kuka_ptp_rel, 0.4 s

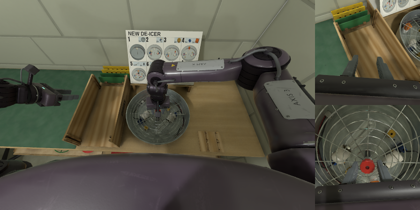R joints 87 10 -105 91 -74 -4 164, 424 11 104, 0 0 -100, -12 99 0, 43. L joints 39 118 -60 124 -23 16 -97, 425 405 250, 55 -32 -77, -50 -87 0, 43. Torso joints 850. Base. Camera 123 5 685, 51 1 -86, 3 -100 0

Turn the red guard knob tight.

R: PTP_REL {A1 4.26, A2 -1.77, A3 -5.97, A4 0.66, A5 5.26, A6 3.73, A7 -44.12}
R: GRIP(43.9)
L: PTP_REL {A1 -0.24, A2 -0.39, A3 -0.39, A4 -0.18, A5 0.36, A6 -0.36, A7 -0.31}
SET_torso({t1 3.7})
